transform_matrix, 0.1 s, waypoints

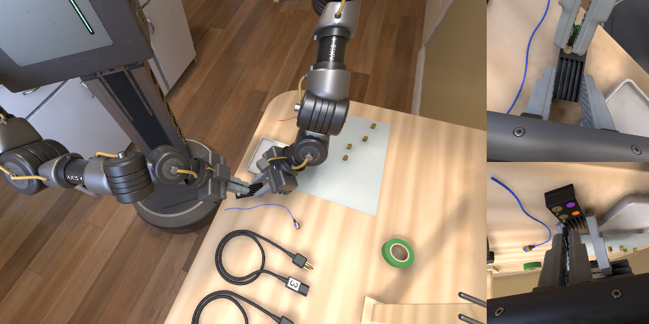R 468 305 48, 17 69 -71, -97 24 0, 5. L 466 344 17, -6 -58 -81, -99 10 0, 27. Camera 734 273 636, -50 8 -86, 28 96 -8
right matrix: -0.163 -0.972 0.170 0.468 -0.687 0.235 0.688 0.305 -0.709 -0.005 -0.706 0.048; gripper: 0.005
left matrix: -0.080 -0.995 -0.061 0.466 -0.805 0.100 -0.585 0.344 0.588 0.002 -0.809 0.017; gripper: 0.027

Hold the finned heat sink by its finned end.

right matrix: -0.162 -0.972 0.170 0.468 -0.686 0.235 0.689 0.306 -0.709 -0.006 -0.705 0.048; gripper: 0.000
left matrix: -0.079 -0.995 -0.060 0.466 -0.806 0.099 -0.584 0.344 0.587 0.002 -0.809 0.017; gripper: 0.000
